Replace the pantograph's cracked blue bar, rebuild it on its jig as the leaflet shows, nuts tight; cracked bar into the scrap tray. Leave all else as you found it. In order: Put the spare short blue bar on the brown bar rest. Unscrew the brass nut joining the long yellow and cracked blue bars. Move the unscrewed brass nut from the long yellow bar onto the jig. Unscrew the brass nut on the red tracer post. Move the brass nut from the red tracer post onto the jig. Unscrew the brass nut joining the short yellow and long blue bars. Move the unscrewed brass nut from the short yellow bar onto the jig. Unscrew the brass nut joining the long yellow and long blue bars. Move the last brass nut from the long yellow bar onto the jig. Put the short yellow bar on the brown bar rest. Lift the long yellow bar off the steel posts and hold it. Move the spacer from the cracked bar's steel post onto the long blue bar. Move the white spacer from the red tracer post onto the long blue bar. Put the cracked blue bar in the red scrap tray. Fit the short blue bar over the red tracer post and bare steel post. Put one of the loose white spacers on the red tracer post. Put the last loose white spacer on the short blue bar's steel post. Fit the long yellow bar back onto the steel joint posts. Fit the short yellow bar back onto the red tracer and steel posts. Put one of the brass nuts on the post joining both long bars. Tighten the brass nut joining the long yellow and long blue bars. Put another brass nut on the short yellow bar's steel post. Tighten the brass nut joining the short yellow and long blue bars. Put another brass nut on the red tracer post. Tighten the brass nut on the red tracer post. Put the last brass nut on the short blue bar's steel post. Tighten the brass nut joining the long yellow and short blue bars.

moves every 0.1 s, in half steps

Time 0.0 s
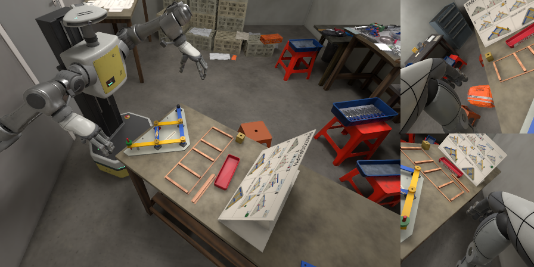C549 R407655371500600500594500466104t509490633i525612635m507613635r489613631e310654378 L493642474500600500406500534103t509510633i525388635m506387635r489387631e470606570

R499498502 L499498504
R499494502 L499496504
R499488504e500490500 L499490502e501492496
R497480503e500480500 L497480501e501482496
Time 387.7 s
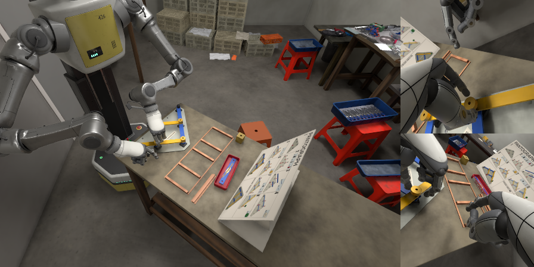C549 R444678366500600500599500517000t527586601i531619631m506544570r489541563e332634356 L454690405500600500453500588011t516468633i517427634m507453578r489456570e477656507

Lt501485496i501510498m500500497r500500497
Lt501484496i501508498m500500497r500500497
Lt501484495i501510497m500500497r500500497
Lt501483495m500500497r500500497
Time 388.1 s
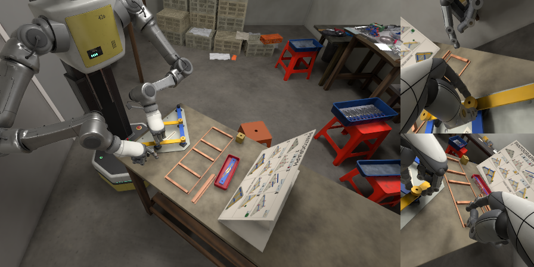C549 R444678366500600500599500517000t527586601i531619631m506544570r489541563e332634356 L453690405500600500453500588008t516466634i517431634m507453574r489456566e477656507

Lt501483495m500500497r500499497
R499498502 Lt501483495m500500497r500499497
L500498500500504500500t501483495m500500497r500499497
L500498500500522500500t501484495m500499498e523480508
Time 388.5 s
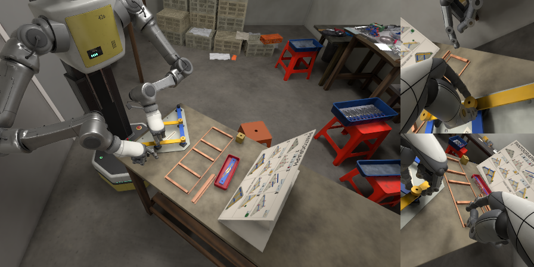C549 R444678366500600500599500517000t527586601i531619631m506544570r489541563e331634356 L453690405500600500454500589007t516466634i517431634m507453570r489455562e477656507

L500498500500540500500t501484495m500499498r500499498
L502498501500548500500t501484495m500499499
L502498501498550499500t501484495m500499499r500498499
L500498500497552501500t501484495
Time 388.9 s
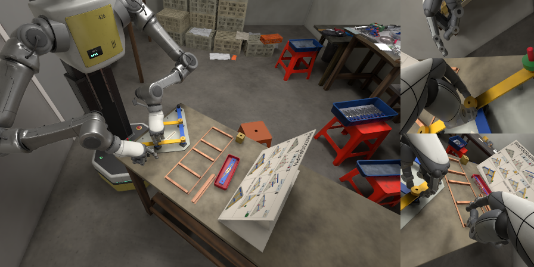C549 R444678366500600500599500517000t527586601i531619631m506544570r489541563e331634356 L454690405501600500484500599008t516466634i517431634m507452568r489454560e485649510

L499498502499552502500t501484495
L500498500499550502500t501484495
L500498500499550502500t501484495
L499496502499552502500t501484495e537434485
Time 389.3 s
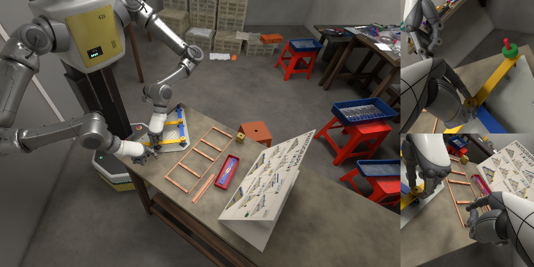C549 R444678366500600500599500517000t527586601i531619631m506544570r489541563e331634356 L453690405500600500521500598008t516466634i517431634m507451568r489453560e493638511

L499498502500552500500t501484495
L499498502500550500500t501484495
L499496502499544502500t501484495
L499496502499528502500t501484495
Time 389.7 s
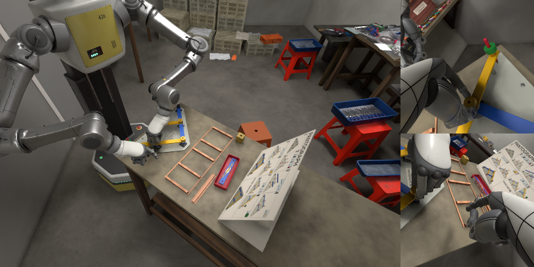C549 R444678366500600500599500517000t527586601i531619631m506544570r489541563e331634356 L454690405500600500554500584008t516465634i517430634m507451568r489453560e499625506

Lt501485495
Lt501485495
Lt501485495
Lt500491498i501506499
Lt500497500i500502500
Lt500501500i500499500
hold
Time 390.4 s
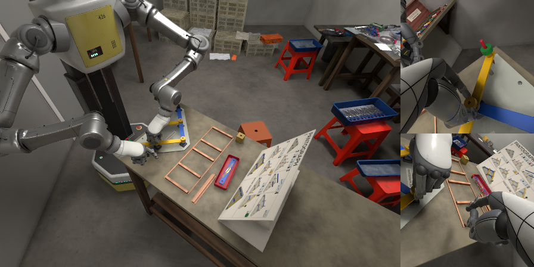C549 R444678366500600500599500517000t527586601i531619631m506544570r489541563e331634356 L453690405500600500558500581011t516467634i517429634m507451568r489453560e499624505

Lt500500499
Lt500500499i500499500
Lt500501500i500498500
L499498502
Li500500499
Li500502500
hold
L499500502500494500500i500502500
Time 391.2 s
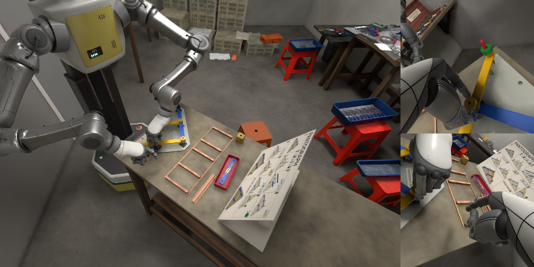C549 R444678366500600500599500517000t527586601i531619631m506544570r489541563e331634356 L454690405500600500558500582012t515469634i517429634m507451568r489453560e499624505

L499500504500488500500
L499498504500480500500
L499498502500472500500
L499498502498468499500i500501500
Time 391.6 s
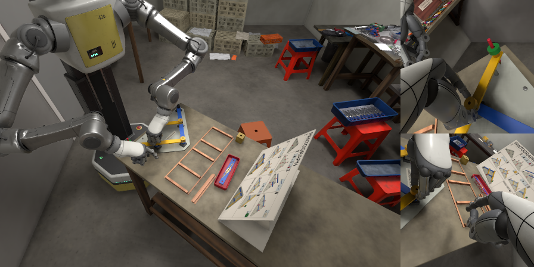C549 R444678366500600500599500517000t527586601i531619631m506544570r489541563e331634356 L453690404499600501543500590012t515469634i517430634m507451568r489453560e498628507

L499498502498466499500
L499498504500464500500
L499498504500464500500t500499499
L499500502501464498500t500498499
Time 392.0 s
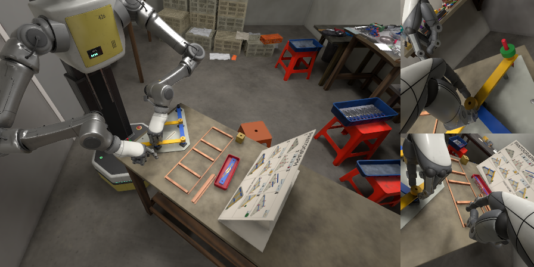C549 R444678366500600500599500517000t527586601i531619631m506544570r489541563e331634356 L454690405499600500518500598012t515469634i517430634m507451568r489453560e494637511

L499500502499464497500
L499498502498466499500e479532499
L499498504500466500500
L499500502500464500500
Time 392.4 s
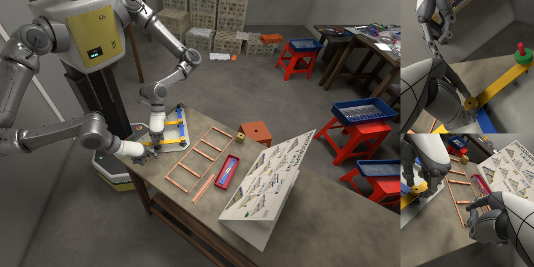C549 R444678366500600500599500517000t527586601i531619631m506544570r489541563e331634356 L454690405499600500492500600012t515469633i517430634m507451568r489453560e489645511

L499498502501464498500t500498500
L497498501501464498500
L497500501501466498500t500497500
L497500501500468500500
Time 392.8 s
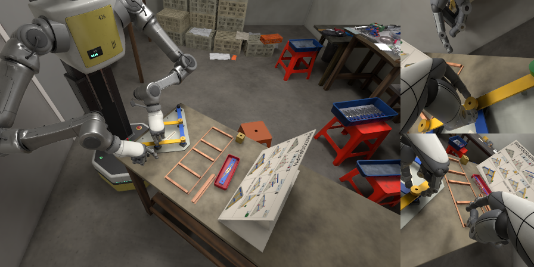C549 R444678366500600500599500517000t527586601i531619631m506544570r489541563e331634356 L454690405499600500466500594012t515469634i517430634m507451568r489453560e483651509

L499498502500470500500
L499500502501478498500t501496499
L499500502501486498500
hold
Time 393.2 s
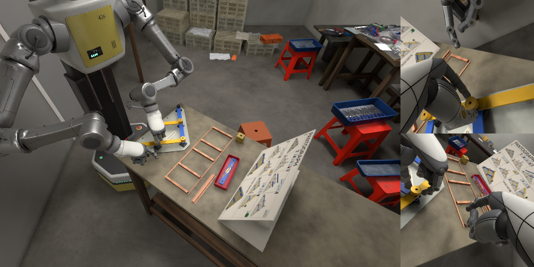C549 R444678366500600500599500517000t527586601i531619631m506544570r489541563e331634356 L454690405499600500452500588011t515469634i517430634m507451568r489453560e478655507

hold
hold
Lt500500501i499497501m499502512r500504511
Lt500501501i500499502
Lt500501500i500500501
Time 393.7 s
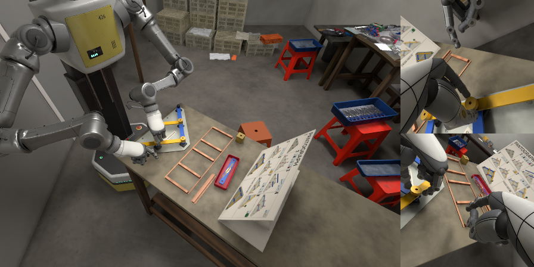C549 R444678366500600500599500517000t527586601i531619631m506544570r489541563e331634356 L454690405500600500452500588013t515470635i516428635m507454577r489457568e478655507

Li500503501
Li500505500m500499501
Li500505500
Li500507500
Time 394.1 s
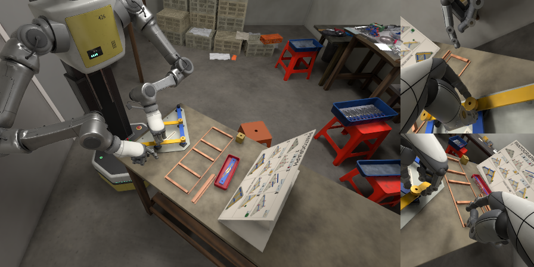C549 R444678366500600500599500517000t527586601i531619631m506544570r489541563e331634356 L454690405500600500453500588012t515471634i517431636m506453580r489457571e478655507

Lt500497500i500504499
Lt501492499i501507498m500500498r500499498
Lt501491498i501507497m500500496r500500497
Lt501490497i501509497r500500497
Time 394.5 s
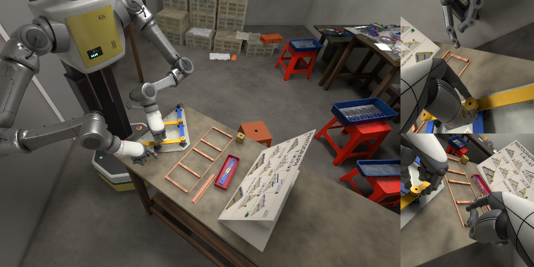C549 R444678366500600500599500517000t527586601i531619631m506544570r489541563e331634356 L454690405500600500453500588010t515469634i517433636m507453577r489457569e478655507

Lt501490497m500500497r500500497
Lt501490498i502510497m500500497r500500497
Lt501490498m500500497r500500497
Lt501490498i502511497m500500497r500499497
L497498501500504500500t500489498m500500497r500499497
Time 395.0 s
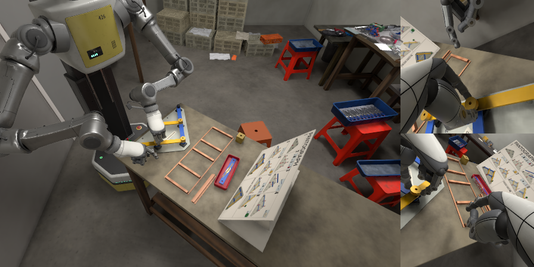C549 R444678366500600500599500517000t527586601i531619631m506544570r489541563e331634356 L454690405500600500453500588010t515469634i517433636m507452573r489456565e478655507

L497498501500520500500t500489498i501512497m500500497r500499497e519482506
L497498501500534500500t501488497m500500497
L499498502500542500500t501487497i502513496m500500497r500499498
L499498504499544502500t501487497m500499497
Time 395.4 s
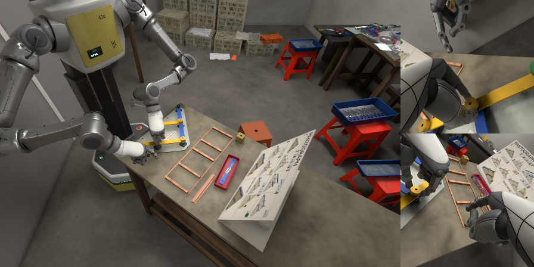C549 R444678366500600500599500517000t527586601i531619631m506544570r489541563e331634356 L454690405500600501473499596009t515469634i516433636m507452570r489455561e483650509

L499498504499542502500t500487497i502514496r500499499
L497498503499542502500t500487497r500499499e535458508
L499498502499542502500t500488496
L499498502499542502500t500488496
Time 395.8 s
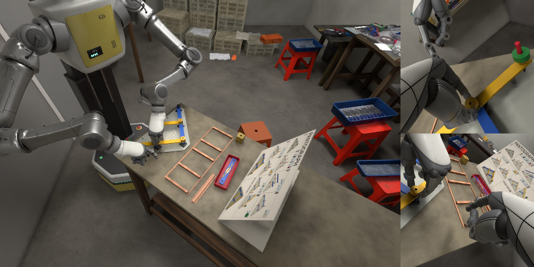C549 R444678366500600500599500517000t527586601i531619631m506544570r489541563e331634356 L454690404500600500504500600010t515468634i516433636m507451568r489454560e491642511

L497498503500544500500t500488496
L499498504500540500500t500490497i502511496
L499498504499522502500t500492498i502510497
L499498504499506502500t500490498i502512496
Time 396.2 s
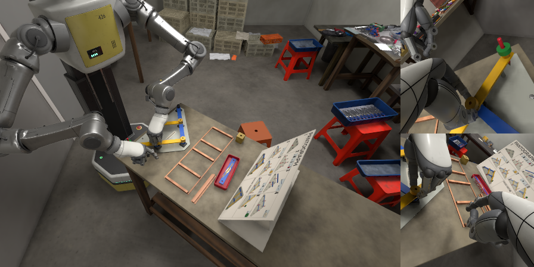C549 R444678366500600500599500517000t527586601i531619631m506544570r489541563e331634356 L454690404500600500530500595010t515469634i517433636m507451568r489454560e495634509

Lt500488497i502514496
Lt500486496i502516495
Lt500490498i502512497
Lt500497499i501503499
Lt500501500i500499500
Lt500501500
Lt500501500i500499500
Lt500501500
Lt500504500i500497500
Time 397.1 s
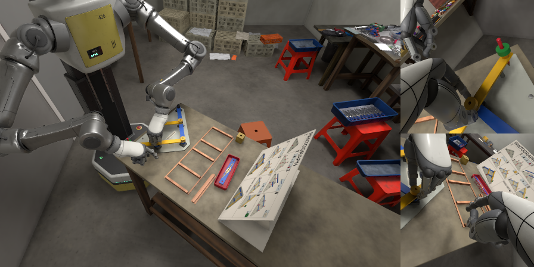C549 R444678366500600500599500517000t527586601i531619631m506544570r489541563e331634356 L453690405500600500530500595013t515470634i516430636m507451568r489454560e496634510

Lt499506500i500493499m500500502r500501504
Lt499504500m500501508r500501506
Lt500501500i500497499m500501505r500501506
Lt500499500m500500507r500501506
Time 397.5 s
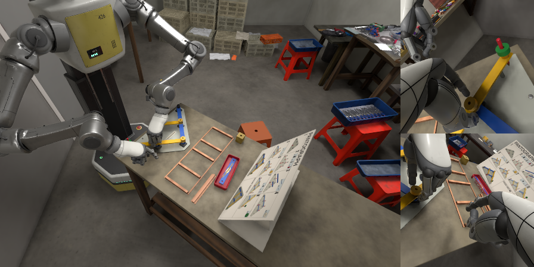C549 R444678366500600500599500517000t527586601i531619631m506544570r489541563e331634356 L453690405500600500530500595020t514475634i516424635m507452573r489455565e496634510

Li500501500m500501506r500501505
Lr500501504
L499498502500496500500m500500503
L499498502500490500500
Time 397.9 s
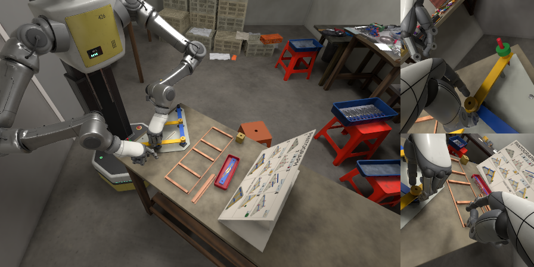C549 R444678366500600500599500517000t527586601i531619631m506544570r489541563e331634356 L453690405500600500529500596019t514474634i516424635m507453579r489456571e495634510

L499498502500480500500
L499498504498474499500m500500501
L499498504498470499500
L499498502500468500500
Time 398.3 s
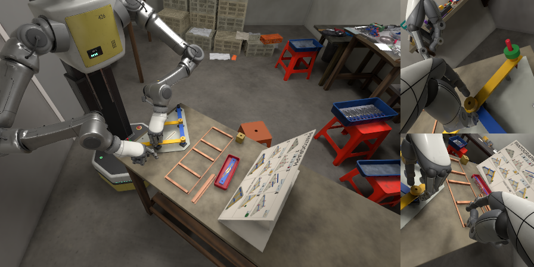C549 R444678366500600500599500517000t527586601i531619631m506544570r489541563e331634356 L454690405499600500512500599019t514474634i516425635m507453580r489456571e492640511

L499498502500466500500
L499498502501466498500
L499500502501466498500
L499500502501466498500e478524490
